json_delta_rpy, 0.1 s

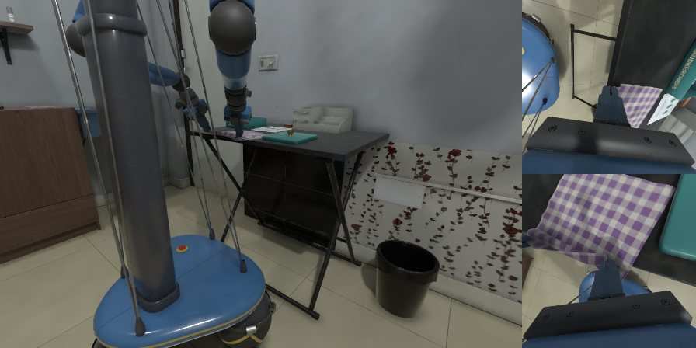R 302 -12 768, 43 35 -83, 46 -88 -13, 2. L 301 192 767, 48 -5 -88, 88 0 48, 2. Base. Camera -420 -717 922, 73 60 -31, 64 -77 0

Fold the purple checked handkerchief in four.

{"right": {"position": {"x": -3.6, "y": 0.2, "z": -1.9}, "rotation": {"roll": 0.0, "pitch": 0.0, "yaw": 0.4}, "grip": 0.07}, "left": {"position": {"x": -3.9, "y": 0.2, "z": -1.6}, "rotation": {"roll": -0.1, "pitch": -0.4, "yaw": 0.0}, "grip": 0.18}}
